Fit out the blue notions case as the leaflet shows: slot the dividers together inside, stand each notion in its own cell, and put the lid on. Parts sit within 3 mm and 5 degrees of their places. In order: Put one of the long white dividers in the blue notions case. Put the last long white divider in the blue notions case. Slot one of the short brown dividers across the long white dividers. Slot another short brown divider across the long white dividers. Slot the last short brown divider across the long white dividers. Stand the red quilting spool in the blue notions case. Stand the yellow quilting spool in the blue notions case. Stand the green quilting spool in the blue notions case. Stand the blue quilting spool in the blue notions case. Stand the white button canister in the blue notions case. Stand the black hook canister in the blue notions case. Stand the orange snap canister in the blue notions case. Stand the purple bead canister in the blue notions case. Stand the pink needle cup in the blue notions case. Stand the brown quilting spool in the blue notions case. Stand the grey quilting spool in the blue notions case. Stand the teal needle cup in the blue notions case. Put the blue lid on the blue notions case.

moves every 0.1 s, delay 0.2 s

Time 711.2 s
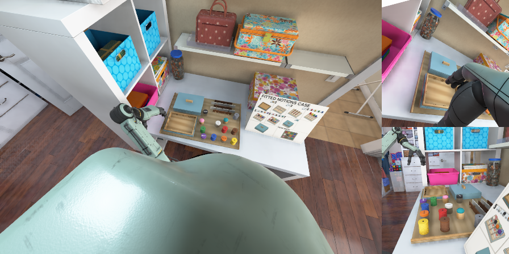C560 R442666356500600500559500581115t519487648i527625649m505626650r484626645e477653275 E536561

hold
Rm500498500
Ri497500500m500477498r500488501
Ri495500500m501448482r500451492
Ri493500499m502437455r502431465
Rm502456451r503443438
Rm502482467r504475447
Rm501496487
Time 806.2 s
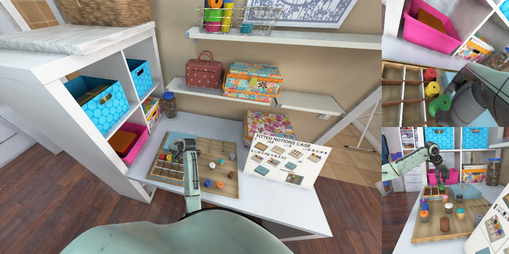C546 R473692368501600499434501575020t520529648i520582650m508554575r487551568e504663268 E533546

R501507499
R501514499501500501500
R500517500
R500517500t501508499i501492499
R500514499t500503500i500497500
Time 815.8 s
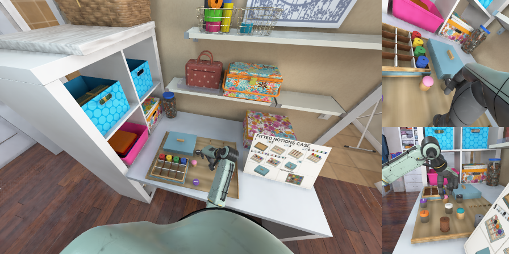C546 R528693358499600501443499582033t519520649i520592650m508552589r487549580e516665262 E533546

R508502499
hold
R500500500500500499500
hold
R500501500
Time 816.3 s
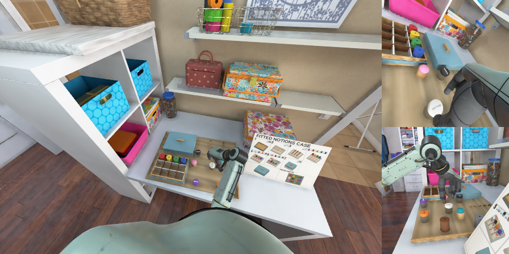C546 R537694357499600500445500583033t519520649i520592650m508552589r487549580e519664263 E533546

R499507500
R499514500t500502500i499498500
R499518499t500505500i499495500
R500518499i500495500
R500514500500500499500t500504500i500494500
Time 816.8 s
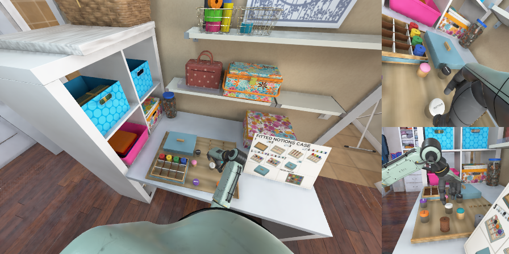C546 R537698357500600500445500583032t519521649i519591650m508552589r487549580e518664262 E533546

R500508501t500504500i500494500
R500504500i500494500
Rt500504500i501494500
Rt500501500i500498500
Rt501504499i501495499m500500499r500500499
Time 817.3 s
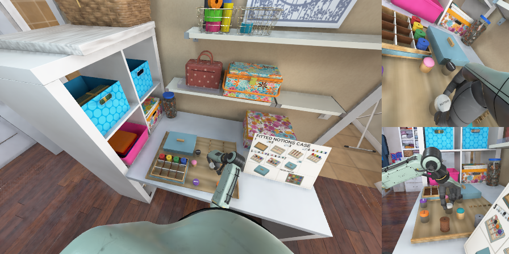C546 R537704357501600500445500583023t519527649i520584650m508552589r487549580e517665261 E533546

Rt501508498i501491497m500500496r500500496
Rt500510498i501489497
R500498500t500510498i501491498m500500496r500500496
R500491500t500511498i501491498m500500496r500500497
R499482501m500500496r500500497
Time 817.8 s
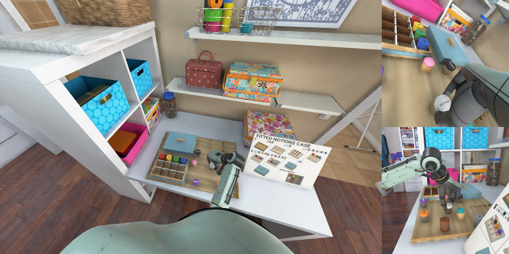C546 R537704357501600500445500583021t520527648i520582650m508553586r487549576e517665261 E533546

R494473501i501490498m500500496r500501497
R487467500
R474470501t501510498m500500496r500501497
R462478502
R454488502m500501497r500501497
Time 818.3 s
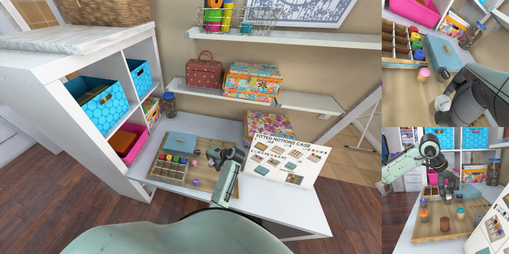C546 R530689357501600500445500583021t519527648i520582650m508553579r487550571e517664263 E533546

R450494502500500501500
R448498502
R447500501
R447500501
R447500502
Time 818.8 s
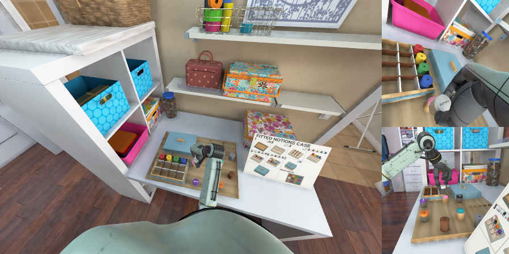C546 R503686358501600500445501584021t520528648i520582650m508554576r487551568e510665260 E533546

R447500502
R448499502
R448499502
R448500502
R448501502
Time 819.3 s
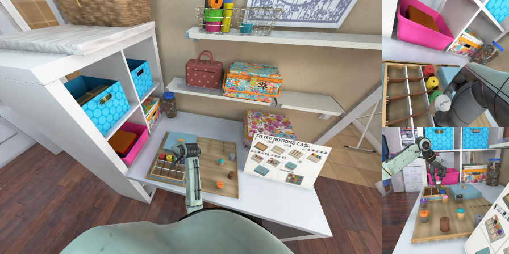C546 R473686359501600500445501584021t520528648i520582650m508554576r487551568e504665260 E533546

R450502502
R454504502
R460507502
R474511501
R488514500
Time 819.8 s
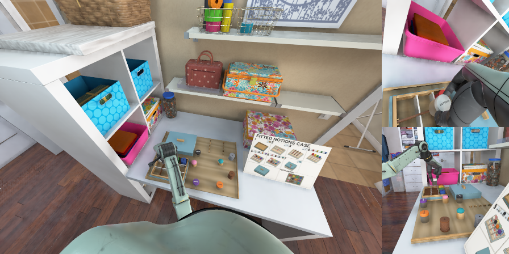C546 R447688360501600500445501584021t520528648i520582650m508554576r487551568e497664265 E533546

R497510500
hold
R501500500500500501500
hold
R500501500
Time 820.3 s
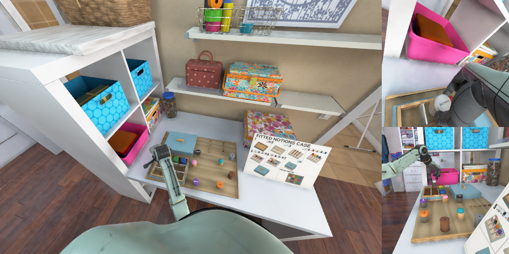C546 R443692360500600500445500584021t520528648i520582650m508554576r487551568e496664264 E533546

R501506500
R502511500
R501515500
R500517500t501507499i501493499r500501499
R500514500t500503500i500497500r500501500
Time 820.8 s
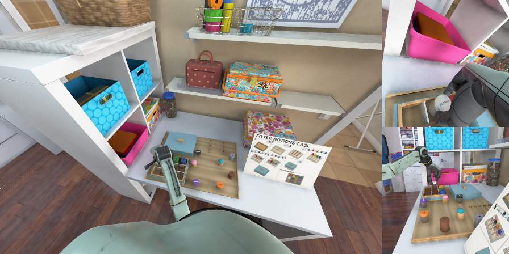C546 R444696360500600500445500584021t520528648i520582650m508554576r487551568e497664263 E533546

R500510500t500499500i500500499r500499500
R500506500i500500499r500499501
Rt500499500i500501500
hold
Rt500497500i500503500
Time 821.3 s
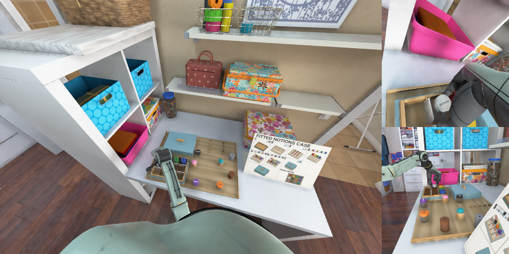C546 R444701361500600500445500584024t520526648i520584650m508554576r487551568e497665262 E533546

Rt500493500i500509500m500499504r500499503
Rt500492500i500510500m500499508r500499506
Ri500509500m500498509r500499507
R501499500t500499500i500505500m500500507r500499507
R502492500t500502500m500500505r500499505
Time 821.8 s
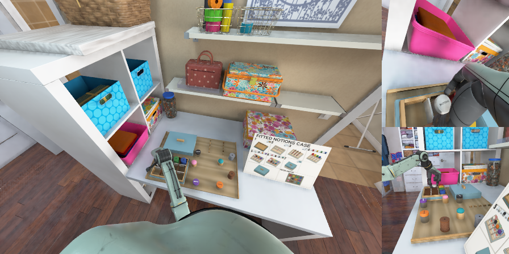C546 R444701361500600500445500584036t520518649i520593650m508552584r487549574e497665261 E533546

R505484501500501500500i500498500m500501503
R518482506500503500500
R533485512500505500500i500497500m500500501r500500501
R543490515500507500500
R548495516500508500500
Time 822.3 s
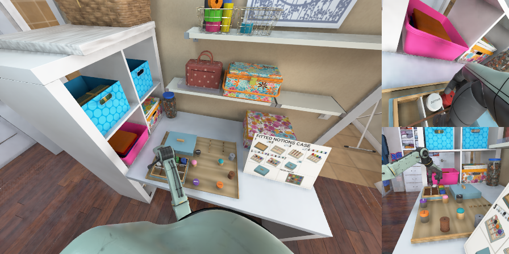C546 R452694363500600500449500586034t520520649i520593650m508552589r487548579e499665263 E533546

R551498517500508500500
R552499518500509499500
R552500518500509499500
R552501518500508499500
R552501518500508499500
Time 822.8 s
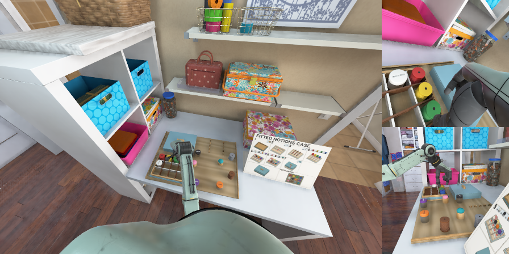C546 R477693372499600500462500592033t520520649i520592650m508552589r487548580e503664265 E533546

R551500518500509499500
R548500517500509499500
R544500515501507499500
R533501511501505499500
R521503507500504499500
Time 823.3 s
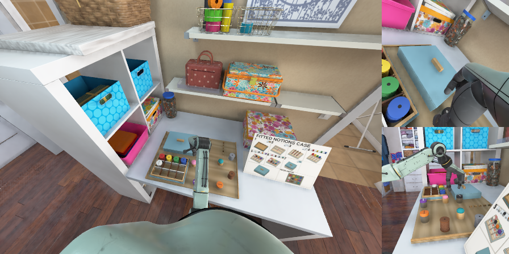C546 R507693382499600500478500597033t520520649i520592650m508552589r487548580e510662272 E533546

R510502503
hold
hold
hold
R499507501
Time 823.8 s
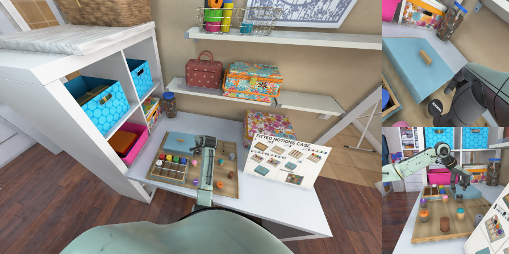C546 R513694384500600500481500598033t520520649i520592650m508552589r487548580e512662274 E533546

R499515501t500501500i500499500
R499518500t500504500i500496500
R500518500
R500514500t500504500i500496500
R500509500t500504500i500496500
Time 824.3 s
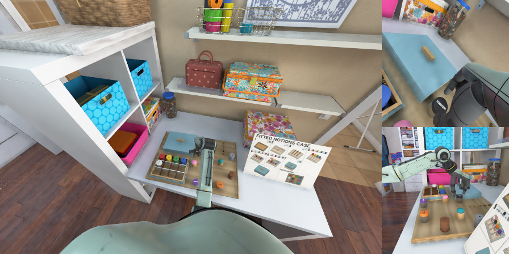C546 R513701384500600500481500598029t520523649i520589650m508552589r487548580e511662273 E533546

R500504500i500496500
Rt500504500i500496500
Rt500504500i500496500
Rt500504500i500496500
Rt500501500i500498500
Rt500505499i500495499m500500498r500500498
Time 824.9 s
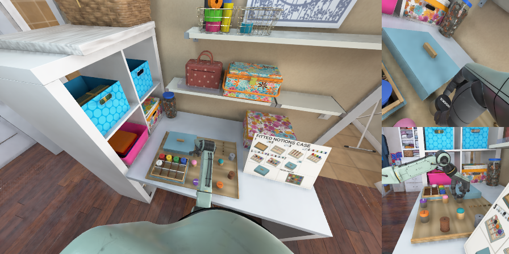C546 R513704384500600500481500598021t520528649i520584650m508552589r487548580e511662272 E533546

R500499499t500509498i501491498m500500496r500500496
R500492499i501491498
R500483500t501510498i502489498m500500496r500500496
R497472499m500500496r500500497
R493466497500499500500i501490498m500500496r500500497
R483467492500498500500m500500496r500501497
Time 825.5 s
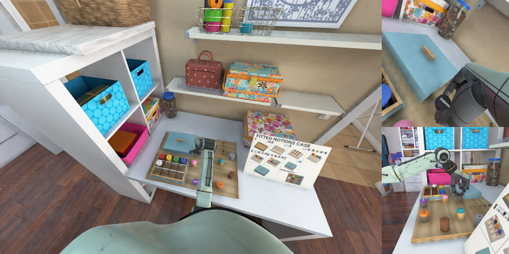C546 R512697384500600501481500598020t520529649i521583650m508552583r487548574e511662273 E533546

R472472487499497500500
R463481483499495500500m500500496r500501497
R457489480499494500500
R454496478499494500500m500501497r500501497
R454499478500494501500
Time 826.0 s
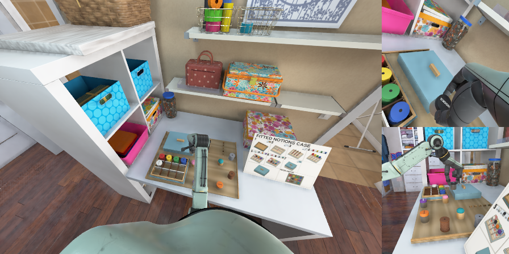C546 R499684378500600501475500597020t520529649i520583650m508552578r487550570e508662272 E533546

R454500478500494501500
R454500478499494500500m500501500r500501499
R455502478499494500500
R457504480500495501500
R462509482500495501500
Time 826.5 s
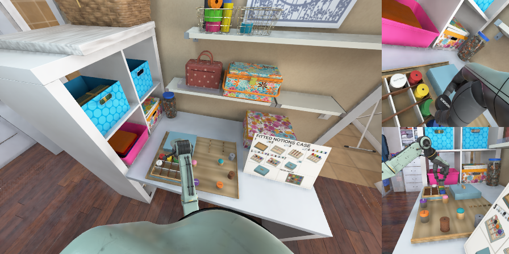C546 R471684364501600500464500593021t520529649i520583650m508554576r487551567e502665262 E533546

R468514485499495501500
R481517491
R494517497
R499510499
hold
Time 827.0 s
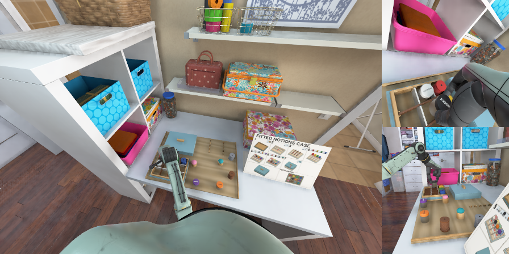C546 R457691357501600500458501591021t520529649i520583650m508554576r487551567e501666257 E533546

hold
hold
R501506500
R502512500501500500500
R501516500
R500517500t500508499i501492499
